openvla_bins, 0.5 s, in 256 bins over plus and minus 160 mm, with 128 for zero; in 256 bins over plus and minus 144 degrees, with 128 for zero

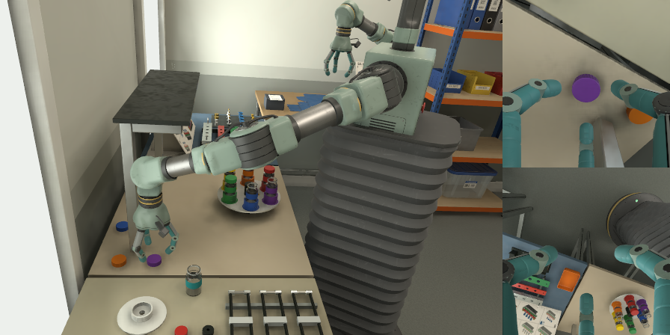R 367 -410 1606, -7 89 44, -4 44 -90, 73, tips 0 -44 146, 39 22 146, -38 22 146. L -269 224 1025, -8 89 45, -46 37 -81, 64, tips 0 40 147, 35 -20 146, -34 -20 147. Base. Camera 1539, 7 -89 -44

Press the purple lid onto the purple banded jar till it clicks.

128 128 128 128 128 128 131 128 128 128 128 128 128 128 128 128 128 143 135 128 128 128 91 128 122 128 123 131 128 133 130 128 128 128 128
